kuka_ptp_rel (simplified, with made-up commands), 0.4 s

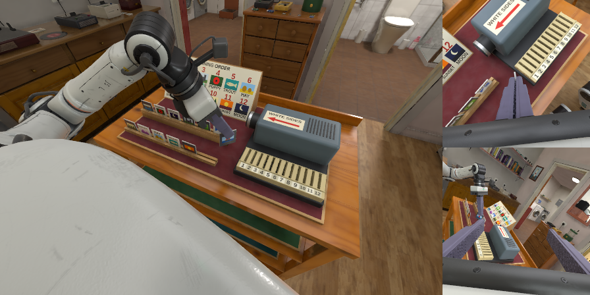R joints 25 33 35 122 -66 93 -45, 379 -229 356, 37 92 -7, 86 -32 41, 128. L joints 31 63 -12 138 -103 95 24, 403 247 144, 43 -24 -87, -50 -87 0, 1. Torso joints 279. Base. Head 39 49. Camera 131 49 466, 51 41 -75, 63 -78 0

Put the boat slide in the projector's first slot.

R: PTP_REL {A1 0.07, A2 0.05, A3 -0.02, A4 -0.03, A5 0.02, A6 -0.01, A7 0.05}
L: PTP_REL {A1 18.65, A2 -7.80, A3 -21.70, A4 0.82, A5 -10.65, A6 8.35, A7 26.07}
L: GRIP(0.0)
